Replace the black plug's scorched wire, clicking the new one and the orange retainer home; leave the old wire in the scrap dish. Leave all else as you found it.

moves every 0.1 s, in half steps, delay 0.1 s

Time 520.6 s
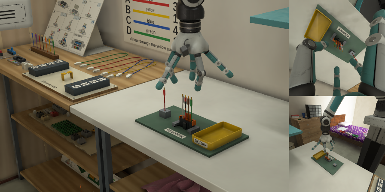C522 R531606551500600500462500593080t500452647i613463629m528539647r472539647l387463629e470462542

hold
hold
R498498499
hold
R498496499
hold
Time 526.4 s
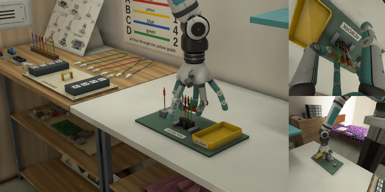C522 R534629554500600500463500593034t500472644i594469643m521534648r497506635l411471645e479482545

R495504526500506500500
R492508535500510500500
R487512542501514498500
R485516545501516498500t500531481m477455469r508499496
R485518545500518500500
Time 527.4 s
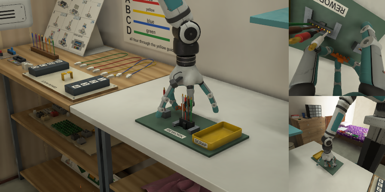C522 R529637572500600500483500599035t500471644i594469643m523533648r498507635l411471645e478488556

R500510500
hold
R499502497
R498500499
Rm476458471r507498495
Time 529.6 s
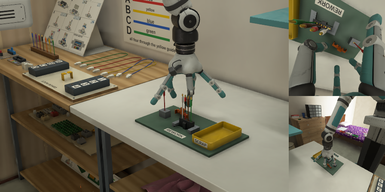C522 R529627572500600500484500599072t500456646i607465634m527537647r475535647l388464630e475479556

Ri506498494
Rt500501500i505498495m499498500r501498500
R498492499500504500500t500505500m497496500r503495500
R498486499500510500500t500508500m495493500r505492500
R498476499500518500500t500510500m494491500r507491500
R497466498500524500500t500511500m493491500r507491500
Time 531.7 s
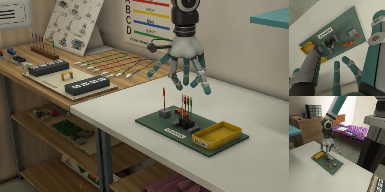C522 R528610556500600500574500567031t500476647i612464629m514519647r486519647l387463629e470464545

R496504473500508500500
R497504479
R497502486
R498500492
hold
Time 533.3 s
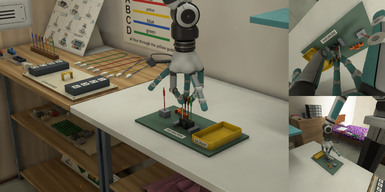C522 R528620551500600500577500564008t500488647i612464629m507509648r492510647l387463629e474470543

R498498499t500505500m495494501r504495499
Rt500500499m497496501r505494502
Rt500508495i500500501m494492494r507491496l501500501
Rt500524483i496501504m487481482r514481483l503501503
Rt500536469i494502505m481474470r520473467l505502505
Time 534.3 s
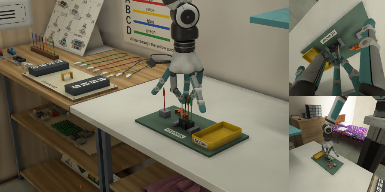C522 R527620552500600500577500564000t500494645i599468640m503503645r495507647l396466637e474470543

R503474499t500533470m483477476r520469467l506502504
R502468497t500531470i500499500m481476473r519474472l506502504
R502464494m479477472l507502504
R500470493t500528472
R497480498t500528473i500501500m478475471
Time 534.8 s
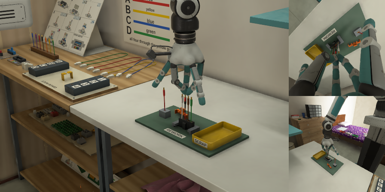C522 R528613552501600500577500564000t500498642i600467640m506503646r494502645l405469643e472466543

R497488501i500501500l503501501
Rm478474470l503501501
Ri499500501l503501501
Ri498500501r522475471l502501501
Rt500527474m479475471r521476472
R497498498t500517483i502499498m485483480r515485481l495498497
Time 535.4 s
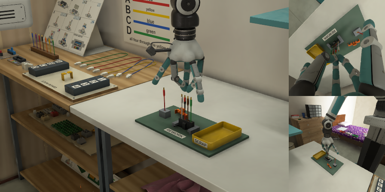C522 R528611552500600500577500564000t500498642i597468641m506504646r493503646l411471645e471464543

R498498496500498500500t500495497i509497493m498502494r502503495l484495491
Rt500478504i514496489m508515501r493516501l483494489
R498498499500498500500t500477505m509517503r492517503l484495489
Ri508497493l489497491
R498498499500498500500t500493502m504507502r496507502l493498494
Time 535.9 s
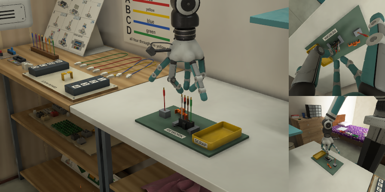C522 R528611551500600499576500565027t500478645i610464632m512517646r487517646l392465633e471464543

R497498498500496500500t500499501i502499498m501502500r499502501
Rl498499498
R498498499502498501500m500499500
R498498499502498501500t500501500m500499500r501499500
R498500496500498500500l499500499
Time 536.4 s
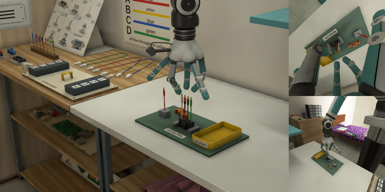C522 R527611551500600500574500567035t500475646i612463629m515521647r485521647l388463630e471464543

R497498498500496500500r501499499
R497498498t500501500m499499499
R498498499500498500500
Rl498499498
R498498499
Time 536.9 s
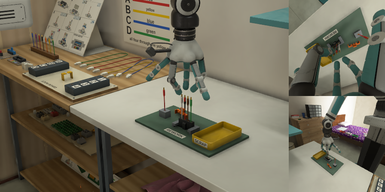C522 R527611551500600500572500569032t500476646i613463629m514519646r486519646l389464631e471464542

hold
Rl500500499
hold
hold
R498506499t500503500m499498500r502497500
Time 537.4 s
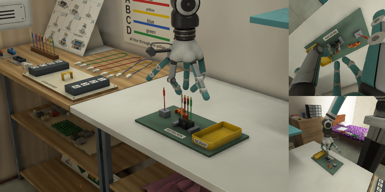C522 R527611551500600500573500569032t500476646i613463629m514519646r486519646l391465632e471464542

R498514499t500504500m498496500r503496500
R498524499t500504500
R500528500501500498500t500504500m497496500r503496500
R500528500t500504500m497496500r503496500
R498522499t500504500r503496500
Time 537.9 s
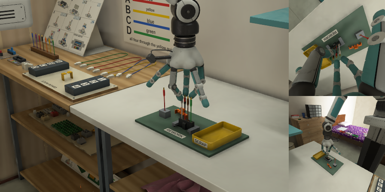C522 R527617551500600500573500569021t500482646i613463629m511515646r489515647l392465633e473468543

R498512499t500504500m497496500r503496500
Rt500504500m497496500r503496500
Rt500504500m497496500r503495500
R498498499t500504501m497496500r503495500
Rt500504501m497496500r504495500
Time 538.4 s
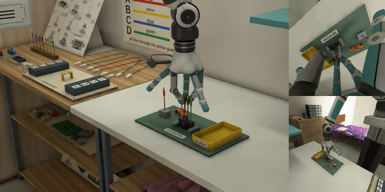C522 R527620551500600500573500569007t500488647i613463629m508510647r493509647l392465633e474470543

Rt500505500m496496500r505494502
Rt500500499m495494501
Rt500509495i500500501m492491497r507492493
Rt500524483i496502504m488483484r515480480l498499498
Rt500536470i494502505m481475471r521472468l501500501
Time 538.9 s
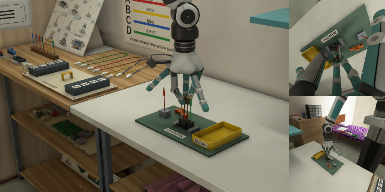C522 R527620551500600500573500569000t500490647i613463629m504506649r495506649l392465633e474470543

Rt500537467i492503507m481474469r521471467l504501504
Rt500530475i493502506m484477477r518474474l506502505
Rt500526479i496501503m487479481r516476478l506502505
Rt500526480i497501502l505502504
Rl503501502
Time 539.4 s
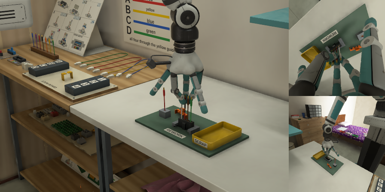C522 R527620551500600500573500569000t500493646i601467639m504507647r495507648l398467638e474470543

hold
Ri498501502m486478480r515475478
hold
R498492499
Ri501500499
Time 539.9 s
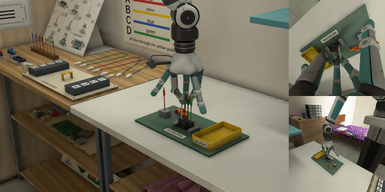C522 R527620551500600500573500569000t500493646i598468641m504507647r495507648l403469642e474470543

R500492500t500528478m486477479r516474477
Rt500531474m484474475r518471473
Rt500534469m482472471r520469469
Rt500535467m481471469r520468467
R498490499
hold
R500486500
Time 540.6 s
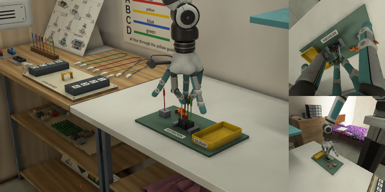C522 R527620551500600500573500569000t500493645i596469643m504506646r495507648l403469642e474470543

R500484500
R498486499t499532471m482472472r519469470
R494494498t499527478i503499498m485475477r517472475l498499499
R497494498t499525481m487478480r515475478
Rt499525481
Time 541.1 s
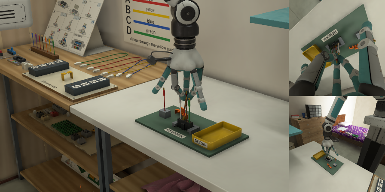C522 R528617551500600500573499569000t500493645i596469643m504506646r494507648l403468642e473469543

R498496499t499525481l498500499
hold
hold
hold
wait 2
R496502500
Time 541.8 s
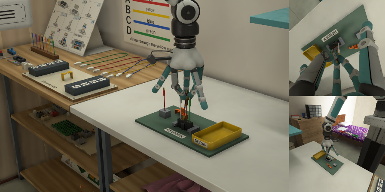C522 R528617551500600500573500569000t500493645i596469643m504506646r494507648l401468641e473468543

Rt499525481i503499498m487477480r514475479
hold
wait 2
Rt499525480m486477479
R498494496t499525480
R494490494t499525480
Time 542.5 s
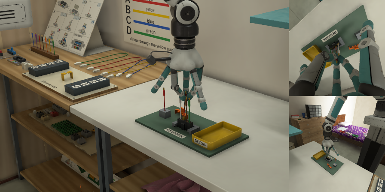C522 R527617551500600500573500569000t500493645i598469642m504506646r494507648l401468641e473468543

R493486496t499525480
R495482497t499525480
R497478498t498525480
R497478498t498525481
R498482499t498525481
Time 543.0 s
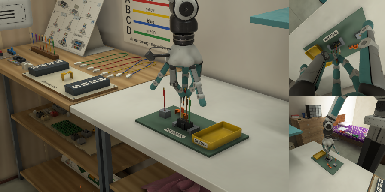C522 R526613550500600500573500569000t500493645i598469642m504506646r494507648l401468641e471464542

R498490499t498525480
Rt498525480
Rt498525481
Rt498525481
Rt498524482m487478480r514477481
R494498491500498500500t498521485m489480483r512479484
R493498481t498519487m490481485r511480486
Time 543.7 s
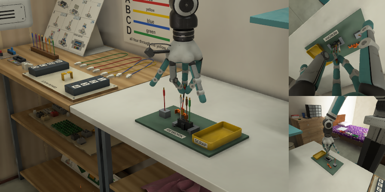C522 R526612550500600500572500569000t500493645i598469642m504506646r494507648l401468641e471463542

R502500463500494500500t498518488m491482486r510482487
R515500448500490500500t498517489m491483487
R532502432500484500500t498517489m492484487r510483488
R547504423500480500500t498516489m492484488r509484488
R554506423498480499500t498517488r509483488
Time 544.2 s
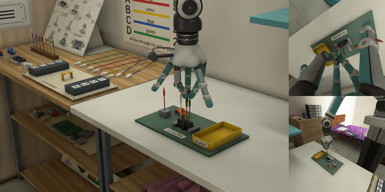C522 R531612537500600500565500576000t500493646i598469642m504506646r494507649l401468641e473467533

R550508430498482499500t498519487m490482486r511482487
R539520444498486499500t498521485m489481484r512480485
R525530457500492500500t498522485
R515534474t498521485
R507532490t498516489m492484488r509484489
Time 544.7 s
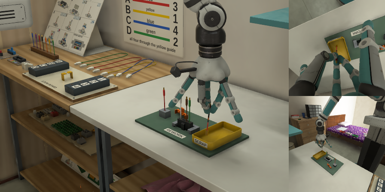C522 R542617522500600500555500583000t500493646i598469642m504506646r494507648l401468641e477476526

R503524502t498515491m493485490r508485490
R505516510t497515490m493485489
R508510517t497515490
R509510520t497516489m492484488r509484489
R507510519t497518488m491482486r511482487
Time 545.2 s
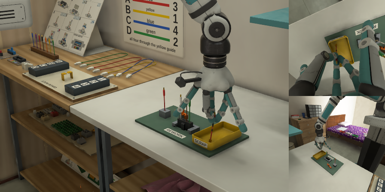C522 R545623523500600500555500584001t500493645i598469642m505507646r493507649l401468641e480482527

R503508514t497519487m489481485r513480485
Rt497517488m487487487r516477482
Rt498517488r517477481
Rt498517488m486489488r518477481
Rt497517488
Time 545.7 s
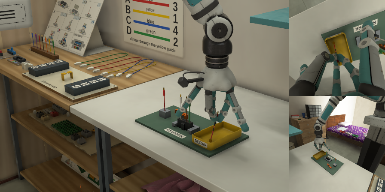C522 R546624526500600500555500584000t500496644i598469642m508502645r493509649l401468641e480483528

R497502501t498513491m489490491r513482486
Rt499504497i501500500m496496497r504493496
R497502501t500499500m499500500r499500500
R498504503m500500499
R498506506t500498500m500501500r500500499
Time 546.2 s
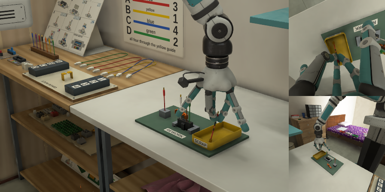C522 R546624526500600500555500584001t500496643i598469642m508502645r492511650l401468641e480484528

R504510512i499500501m501502500r500500499
R510516518t500496500m501503500r499501499
R510524521t500491502i505498497m503508501r496505498l496498497
R510526521t500491502i508497494m502510501r497504497l494498496
R508528517t500494502i509497493m500507501r499502498l490496492
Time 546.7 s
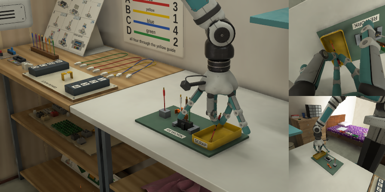C522 R548628530500600500555500583008t500491644i598468641m510505645r491512649l400468640e482489530

R506526513t500497501i506498495m499504501r501500499
R505522510i509497492r501499500l495498496
R503516507t500499501l496499496
R501508503i509497492r501499500l496499496
Ri506498495m499500500l496499496
